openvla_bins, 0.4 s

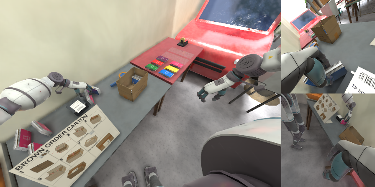R 437 35 607, 25 61 76, -96 6 27, 37, tips 21 29 153, 29 86 154, 6 86 154. L -488 9 856, 0 62 78, -86 40 -32, 33, tips 22 -32 153, 30 -87 155, 6 -85 154. Base. Head -14 52. Camera 770, 0 -62 -78

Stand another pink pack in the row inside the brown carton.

128 128 128 128 128 128 79 128 128 128 128 128 128 128 128 128 128 128 128 128 128 128 24 129 118 124 128 141 125 128 127 127 128 128 128 128 128
